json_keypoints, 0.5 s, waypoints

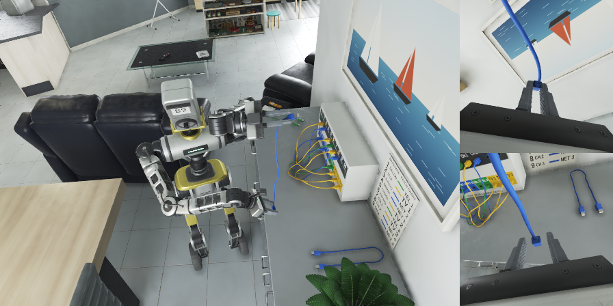R 449 245 1090, 2 75 -66, 100 -6 -4, 40. L 512 266 1598, 35 94 8, -68 19 70, 15. Base. Camera 1159 -44 2114, -73 14 -67, 28 96 -10
{"right": {"points": [445.8, 155.4, 1169.2, 418.8, 246.9, 1090.7, 478.3, 243.2, 1088.6]}, "left": {"points": [470.6, 154.1, 1587.9, 500.2, 269.7, 1609.8, 523.9, 263.0, 1585.4]}, "base": [0.0, 0.0, 0.000]}

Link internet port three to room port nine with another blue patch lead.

{"right": {"points": [445.8, 155.5, 1169.1, 438.6, 245.9, 1089.8, 458.6, 244.6, 1089.1]}, "left": {"points": [470.8, 154.5, 1588.0, 505.4, 268.7, 1604.6, 519.0, 264.8, 1590.5]}, "base": [0.0, 0.0, 0.004]}
